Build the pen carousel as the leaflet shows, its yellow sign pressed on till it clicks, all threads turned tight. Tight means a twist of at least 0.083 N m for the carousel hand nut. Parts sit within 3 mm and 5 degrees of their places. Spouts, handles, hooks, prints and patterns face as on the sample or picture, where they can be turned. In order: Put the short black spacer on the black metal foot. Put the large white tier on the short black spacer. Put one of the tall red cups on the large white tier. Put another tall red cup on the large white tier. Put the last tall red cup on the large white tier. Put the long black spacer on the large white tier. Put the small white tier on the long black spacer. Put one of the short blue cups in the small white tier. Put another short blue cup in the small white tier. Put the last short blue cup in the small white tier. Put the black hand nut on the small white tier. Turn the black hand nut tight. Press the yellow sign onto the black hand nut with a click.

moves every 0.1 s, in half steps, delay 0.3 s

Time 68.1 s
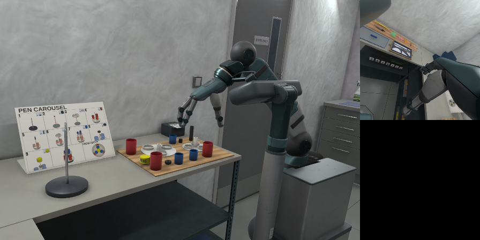C514 R520551460500600499402500479096t515488623i521606624m504606625e603568483

hold
R500498500
R500492500e500492500
R500484500e501482501
R500474500e503474500
R500468500e501466501
R500460500e500460500
R500454500e496458499
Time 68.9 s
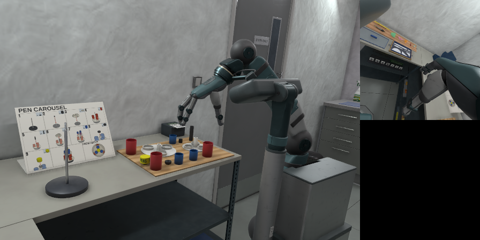C514 R520549460500600499402500479096t515488623i521606624m504606625e603566483

R500446500e489456497
R500452500e493456499
R500456500e499458499
R501458501e500458500
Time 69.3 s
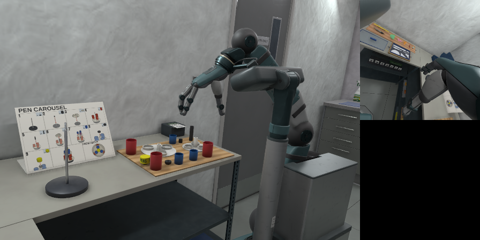C514 R520541460500600499402500479096t515488623i521606624m504606625e602558482

R500458500e500458500
R500460500e503458500
R500458500e503458500
R501456501e500456500
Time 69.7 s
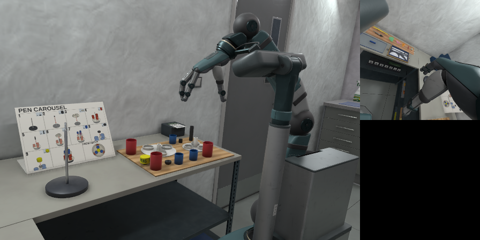C514 R520530460500600499402500479096t515488623i521606624m504606625e601549482

R500458500e501458501
R500458500e500458500
R500458500e500458500
R500456500e500458500
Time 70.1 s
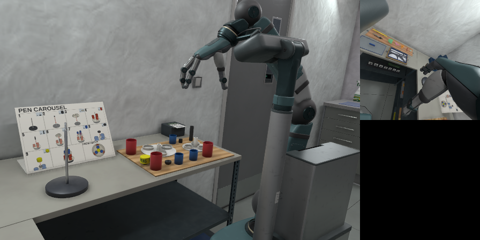C514 R520521460500600499402500479096t515488623i521606624m504606625e601539482

R500458500e501458501
R500458500e500458500
R500458500e501458501
R500458500e500458500
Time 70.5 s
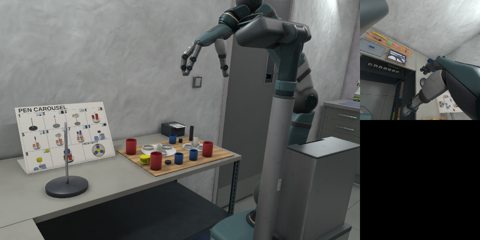C514 R520512460500600499402500479096t515488623i521606624m504606625e601530482

R501456501e500458500
R501460501e503458500
R500460500e503458500
R500456500e500458500
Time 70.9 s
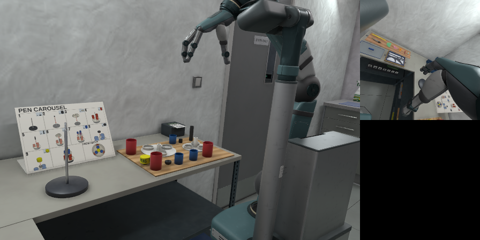C514 R520503460500600499402500479096t515488623i521606624m504606625e601521482

R500458500e500458500
R500460500e500458500
R500460500e501458501
R500456500e500458500
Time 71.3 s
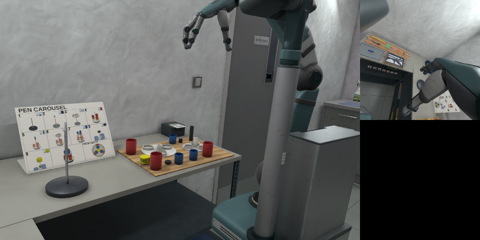C514 R520494460500600499402500479096t515488623i521606624m504606625e601512482

R500456500e500458500
R500460500e501458501
R500466500e507460501
R500472500e511462503
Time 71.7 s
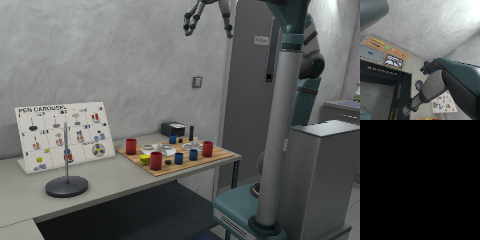C514 R520485460500600499402500479096t515488623i521606624m504606625e601503482

R500480500e507474501
R500488500e503488500
hold
hold
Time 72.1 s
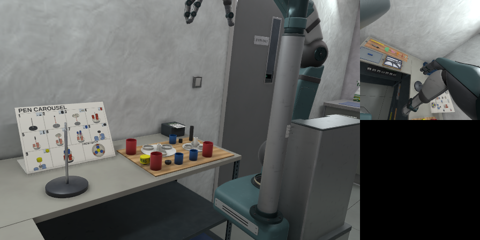C514 R520477460500600499402500479096t515488623i521606624m504606625e602494483

hold
R499488518500508500500t500510501i500490501m500489500
R496476535500514500500t500512501i500488501m500488500
R492468551500522500500t500514501i500487500m500488500
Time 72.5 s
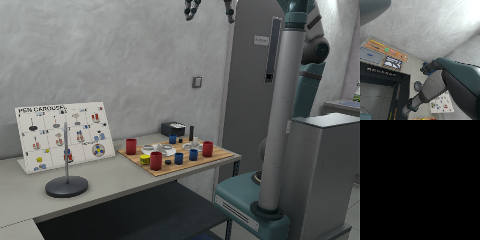C514 R520476460500600499402500479096t515488623i521606624m504606625e603493483

R490466564500528500500t500512500i500489500m500488500
R489472576500532500500t500512500i500488500m500488500
R490480583500536500500t500512500i500488500m500488500
R492490588499538501500t500511500i500488500m500488500
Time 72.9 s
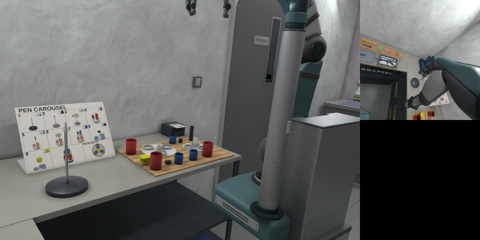C514 R519471468500600499400500491076t515502625i521591625m504593625e599492481

R494500588497538500500t500509500i500495500m500495500
R494510588497538500500t500502500i500496500m500495500
R496518589497538503500t500502500i500498500m500496500
R497526593497538503500t500502500i500497500m500498500
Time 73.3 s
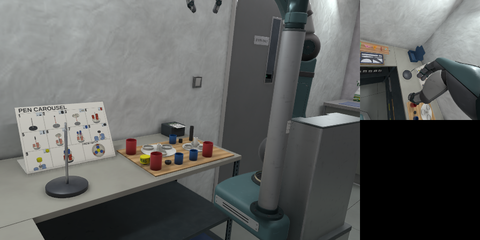C514 R517468484499600497402500517046t515516625i521576625m504577625e593491478

R500532593497538503500t501512498i500492499m500496499
R499538595497538503500t500504499i500497499m500498499
R500546596497538506500t500499500i500502500m500499500
R501552598497538506500m500501501
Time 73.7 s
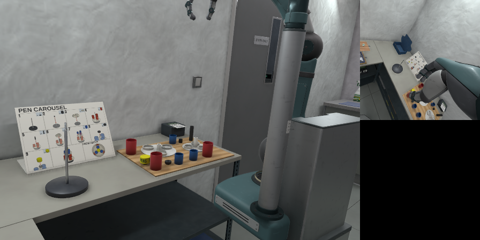C514 R515472502497600495410500544039t515520625i521573625m504574625e594491476

R503558599497538506500
R501564600497536506500m500501500
R503568599497534506500t500499500
R506570596499532507500
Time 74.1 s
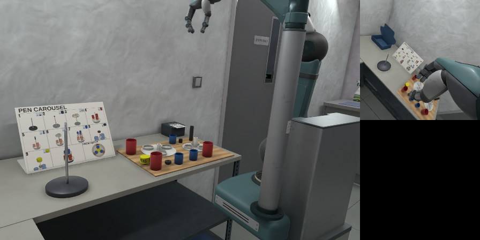C514 R514482521492599493426499567037t515522624i521573625m504573625e596492473

R506572596499530507500
R506574593499530507500
R506574591499528510500
R506574588500526508500
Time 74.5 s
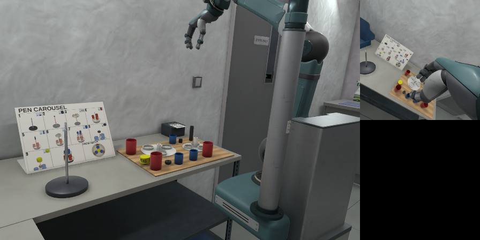C514 R514496540485599492444498583038t515521624i521573625m504574625e596492470

R506576588500524508500
R504578589499524507500
R504576589500522508500
R506576588500520508500
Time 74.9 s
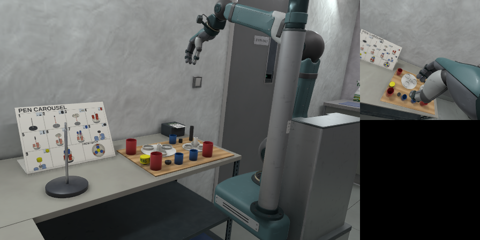C514 R514511559478597494461497592038t515521624i521573625m504574625e593492471

R504576586500520508500
R504576586500520508500
R504576586500518508500
R504576586503518508500
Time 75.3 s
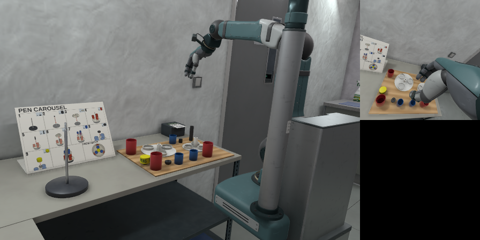C514 R514527577472596497477496597038t515521624i521573625m504574625e588491477

R504578586503516508500
R504576586503516508500
R504576586503516508500
R503576585503516508500
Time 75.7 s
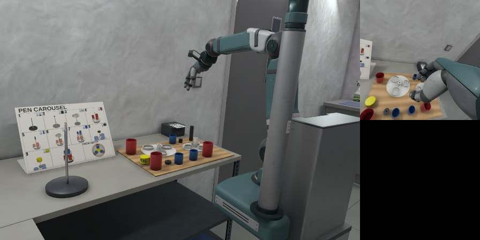C514 R514543595466594501490495599038t515521624i521573625m504574625e581492488

R503576585503514508500
R501576586503514508500
R503578585503514508500
R503578585503512508500
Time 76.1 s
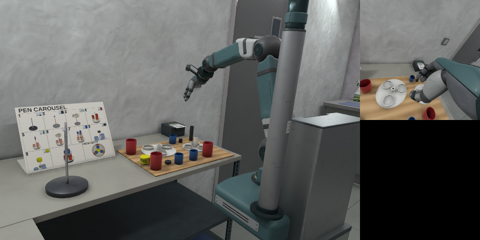C514 R514558613461592506501494600038t515521624i521573625m504574625e575495502

R503576585503512508500
R503576585503512508500
R501578583503512508500
R503580582504510507500
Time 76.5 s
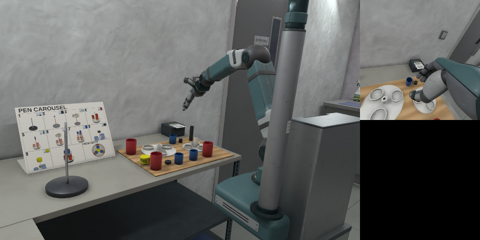C514 R513574632456589511511494599038t515521624i521573625m504574625e570502518

R503580582506510508500
R501580581506510508500
R500580579504510507500
R501582578504508507500
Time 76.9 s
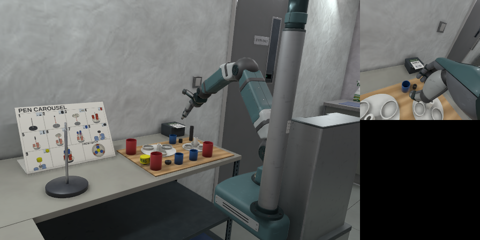C514 R514591649452587515519493598038t515521624i521573625m504574625e565514534

R503582574504508507500
R501576564503506506500
R500570551503506506500
R500558534
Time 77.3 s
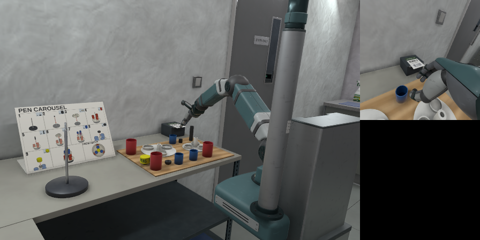C514 R513607666449584520525492596038t515521624i521573625m504574625e562532548

R500546517
R501526507
hold
hold
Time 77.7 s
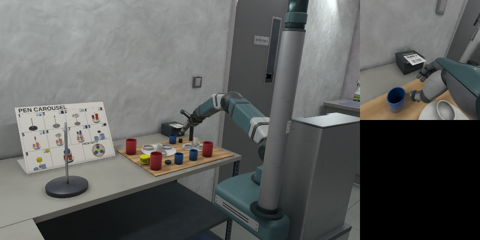C514 R513621676447582523529492595038t515521624i521573625m504574625e561551556

hold
R500514497
R500528497
R499536499
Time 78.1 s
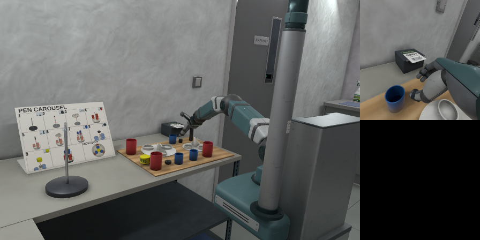C514 R513623676447582523529491595038t515521624i521573625m504574625e561554557

R499536499
R500530497
R501522499
R500514500
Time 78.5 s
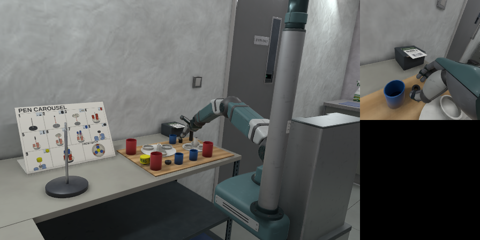C514 R513629676447582523529491595038t515521624i521573625m504574625e561556558

hold
hold
hold
Rt500505500i500495500m500495500
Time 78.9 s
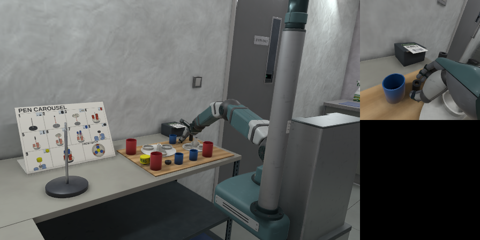C514 R513633676447582523529491595038t515521624i521573625m504574625e560559558

hold
Ri500495500m500495500
Rt500504500i500495500m500495500
Ri500495500m500495500
Rt500503500i500495500m500495500
Rt500504500i500495500m500495500
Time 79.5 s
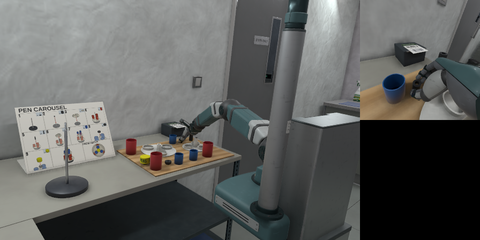C514 R513633676447582523529491595029t515525624i521568625m504569625e560559558

Ri500495500m500495500
Rt500499500i500500499m500495500
Rt500501500i500498500m500499500
Rt500507498i500495499m500499499
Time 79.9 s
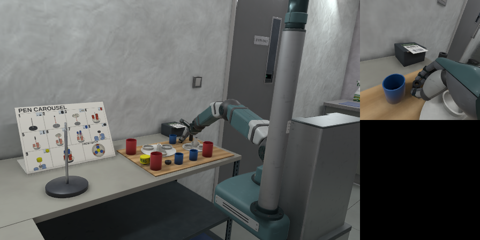C514 R513633676447582523529491595020t515528624i521563626m504563625e560559558

Rt501513497i500492498m500498499
Rt501515496i499491497m500496498
Ri499491497
R500496500i499491497m500495498
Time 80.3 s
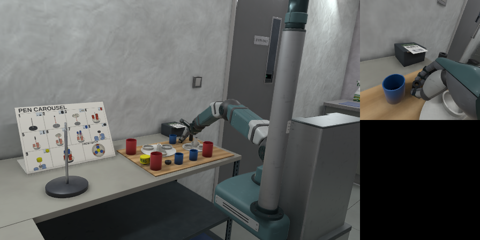C514 R513633676447582523529491595019t515528625i521562626m504561626e560559558

R500486500
R501468499
R499452496
R492440489500498500500
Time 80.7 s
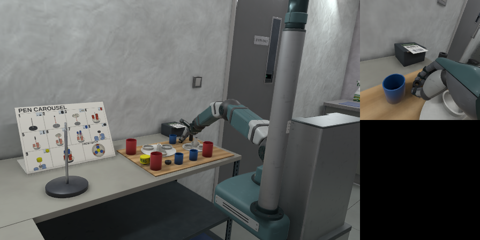C514 R513633676447582523529491595017t515529624i521561626m504560625e560559558

R483426477500496500500
R472420460500494500500
R459422445500492500500
R450430434500490500500
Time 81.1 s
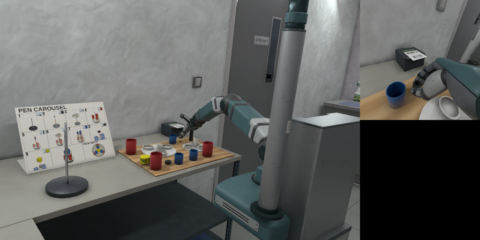C514 R513624675447582523528491595017t515529624i521561625m504560625e561552557

R446438427500490500500
R443446424499488499500
R439452419499488499500
R438456418500486500500
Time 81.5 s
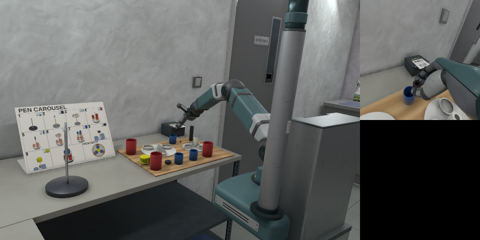C514 R505607664446581521523491597017t515529624i521561625m504560625e559535549

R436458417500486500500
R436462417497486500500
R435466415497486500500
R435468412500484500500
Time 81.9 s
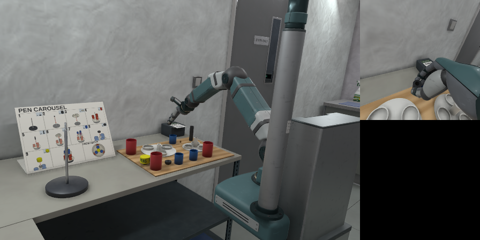C514 R493597647444581516514490599017t515529624i521561625m504560625e557522538

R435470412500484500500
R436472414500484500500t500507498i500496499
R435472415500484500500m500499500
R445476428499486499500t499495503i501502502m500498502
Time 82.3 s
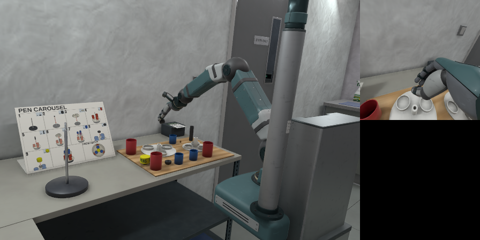C514 R480589629443581510504491600005t516537622i521555623m504558624e555514528

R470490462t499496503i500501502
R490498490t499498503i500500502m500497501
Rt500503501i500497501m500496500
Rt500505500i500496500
